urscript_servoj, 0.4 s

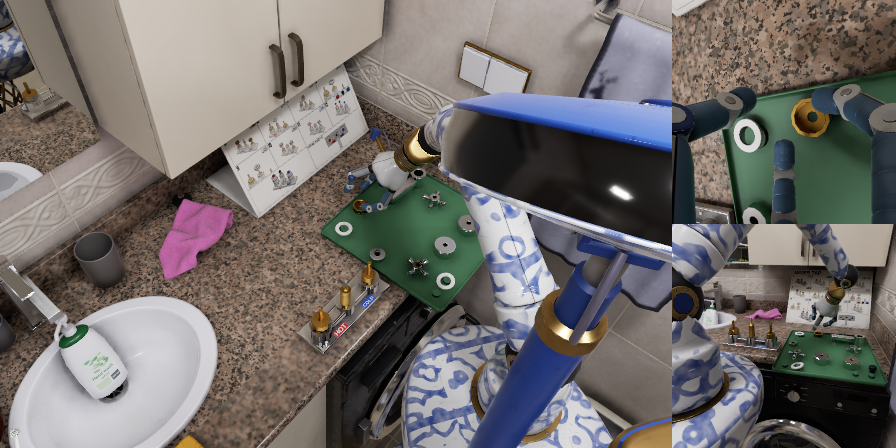R joints -15 43 -23 97 72 52 48, 616 124 64, 25 55 -80, -11 -80 -59, 47, tips 0 -32 147, 27 16 147, -27 16 147. Torso joints 570. Base. Camera -260 428 1071, 61 -17 -77, -26 -97 1
servoj([-0.2590, 0.7573, -0.3979, 1.6870, 1.2526, 0.9129, 0.8423])
rq_move(171)
set_thumb([0.000, -0.032, 0.147])
set_index([0.027, 0.016, 0.147])
set_middle([-0.027, 0.016, 0.147])
set_torso([0.570])
set_base([0.000, 0.000, 0.0000])

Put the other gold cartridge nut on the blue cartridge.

servoj([-0.2268, 0.7881, -0.3757, 1.6885, 1.3278, 0.9343, 0.9876])
